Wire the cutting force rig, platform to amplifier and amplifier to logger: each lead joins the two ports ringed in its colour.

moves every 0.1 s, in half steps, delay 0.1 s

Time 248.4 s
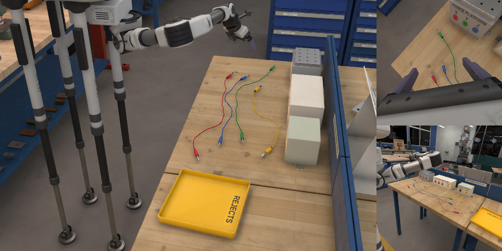C533 R564697719544582536562500422110e490644622

hold
R500500500500500500500
R500502500501500501460
R501516499500500500460
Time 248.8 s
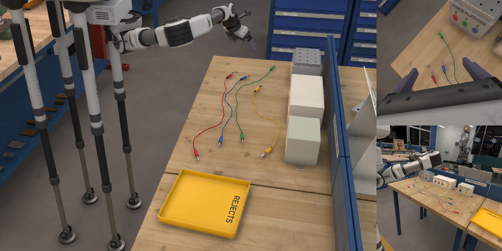C533 R564697719545582536562500422110e490644622

R501536499500500500460
R503570500
R504600502
R503610500500500500460
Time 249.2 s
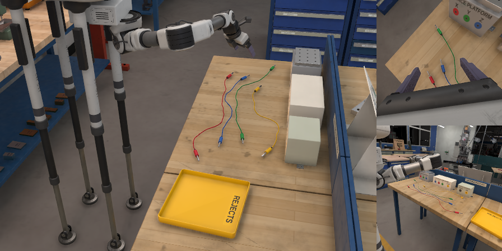C533 R565708719545582536562500422091e491647622

R500600500500500500460
R500574500500500500466
R500546500
R500522500
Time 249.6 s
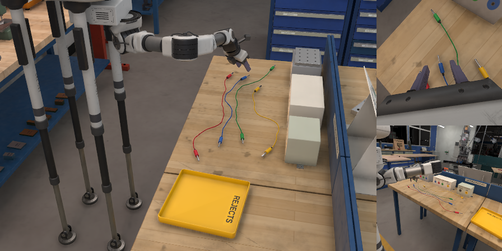C533 R565727719544582536562500422044e495657622

hold
hold
hold
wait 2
R500514500500494500500
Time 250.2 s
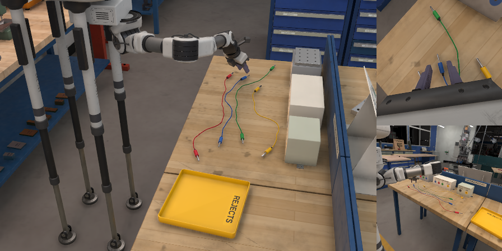C533 R565729719545582536562500422036e496659622

R499530499500488500500
R499542499500488500500
R499542499
R499534501501496499500
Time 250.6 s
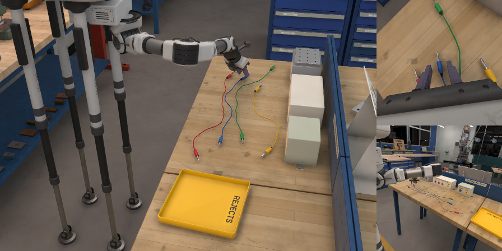C533 R565735719542582539568500426036e496662621

R500522500
R500510500500500500500
R500502500
hold
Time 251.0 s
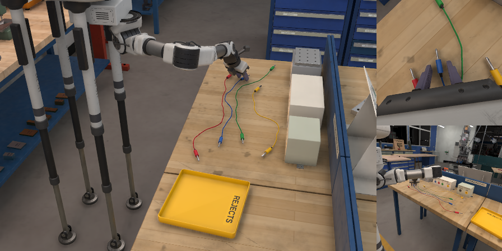C533 R565739719542582539568500427036e496666621

R500500500500500500463
hold
R500500500
hold
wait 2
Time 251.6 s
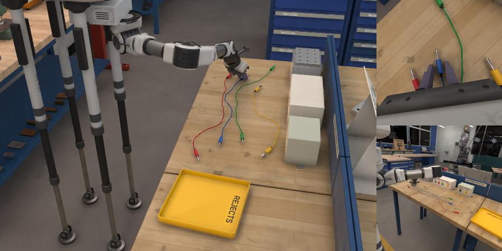C533 R565739719542582539568500427019e496666621

hold
hold
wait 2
R503486500
R509470498500504500500
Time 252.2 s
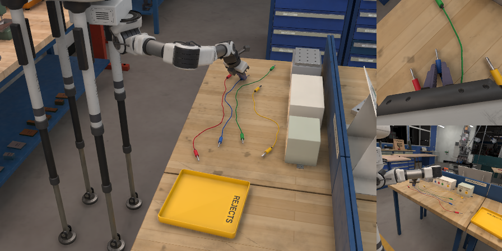C533 R565739719542582539568500427013e496666621

R523456496500518500500
R539450492500536500500
R553458490500552500500e525472531
R563472489500560500500
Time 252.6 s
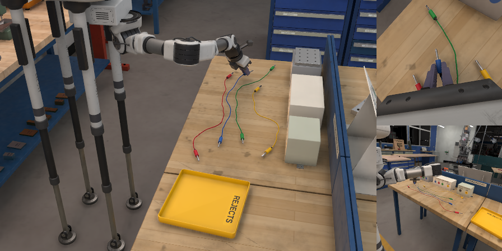C533 R569731718547582534558500419013e497662623

R569484489499562499500
R569494487499564499500
R567500485499564499500
R566502486500562500500
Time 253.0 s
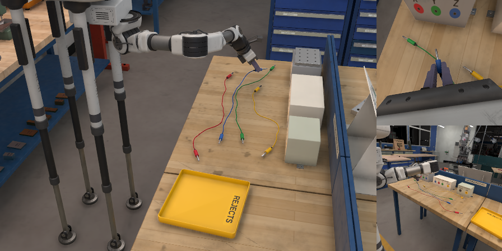C533 R583727715556582510517500401013e506660633

R563504486500550500500
R559508487499538499500
R544508490499520499500
R530508492
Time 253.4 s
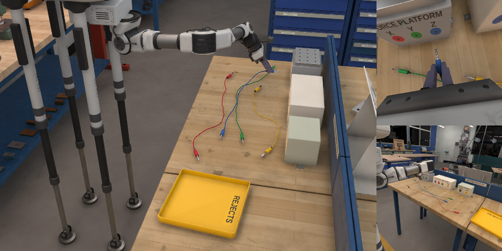C533 R597728712556582489480500402013e514662646

R514504495500500500500
hold
hold
hold
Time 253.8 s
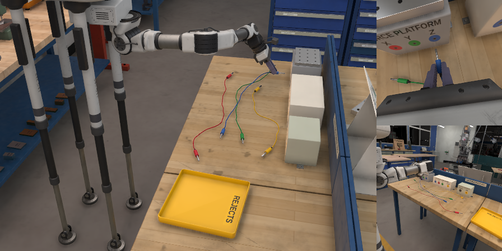C533 R601729711556582487477500403013e515664648

R510498496
R522498494500502500500
R526498493
R522498494
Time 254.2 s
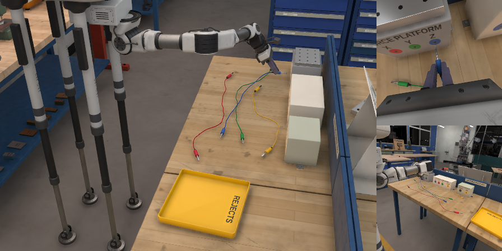C533 R604728711556582486476500403013e516664649

R519498494
R517500495
R517500495
R520500495
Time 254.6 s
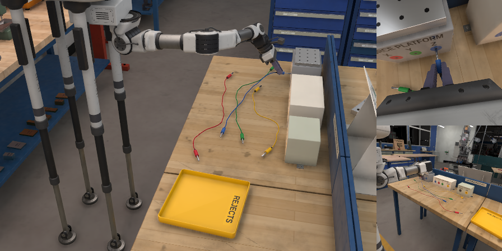C533 R608728709556582486476500403013e516665651

R520500495
R523500496
R527500494
R529500493
